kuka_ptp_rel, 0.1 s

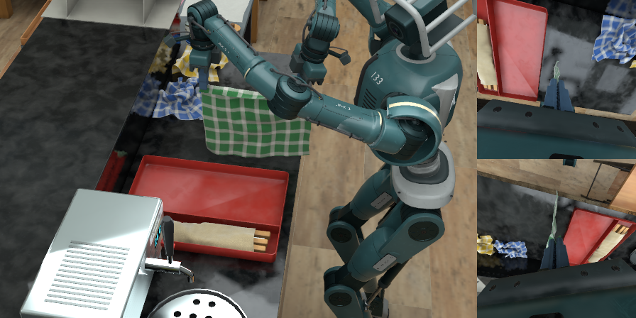R joints 136 -3 -91 90 121 -87 68, 323 110 255, 25 0 -97, -41 91 -10, 3. L joints 112 11 -87 47 101 -109 -144, 569 109 255, 1 0 -100, -5 -100 0, 3. Torso joints 417. Base. Camera 271 1597 1359, 10 -73 -67, -99 -14 1

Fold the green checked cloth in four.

R: PTP_REL {A1 -0.18, A2 0.64, A3 -0.13, A4 0.86, A5 -0.22, A6 0.21, A7 0.13}
R: GRIP(3.8)
L: PTP_REL {A1 -0.19, A2 -0.66, A3 0.02, A4 -0.62, A5 -0.16, A6 0.17, A7 0.00}
L: GRIP(3.7)
